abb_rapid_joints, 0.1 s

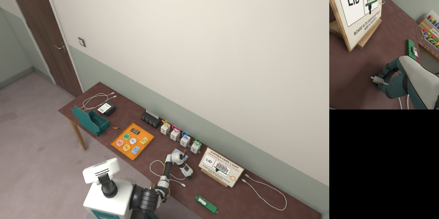R joints 20 7 66 -28 -99 116, 425 -401 15, 6 -3 -100, -48 -88 0, 6, tips 15 36 124, 25 58 125, 6 57 124, -10 41 59, -21 40 53. Torso joints 430. Base. Camera -302 -286 1617, 65 10 -76, 20 -98 4
MoveAbsJ [20.1,7.4,66.1,-28.2,-99.2,115.6], vmax, fine, tool0;
g_MoveTo 5.8;
Set_thumb [14.7,36.4,123.8];
Set_index [24.5,57.7,125.3];
Set_middle [6.2,56.6,124.1];
Set_ring [-9.8,41.1,58.7];
Set_little [-21.0,39.7,53.1];
Set_torso [429.5];
Set_base [0.0,0.0,0.0];

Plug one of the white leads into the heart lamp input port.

MoveAbsJ [19.3,7.8,70.7,-28.0,-101.9,113.5], vmax, fine, tool0;
g_MoveTo 0.0;
Set_thumb [18.0,60.6,113.6];
Set_index [21.3,45.0,120.3];
Set_middle [5.5,47.0,119.4];
Set_ring [-9.8,42.1,56.7];
Set_little [-21.0,40.7,51.1];
Set_base [0.1,-0.1,0.0];
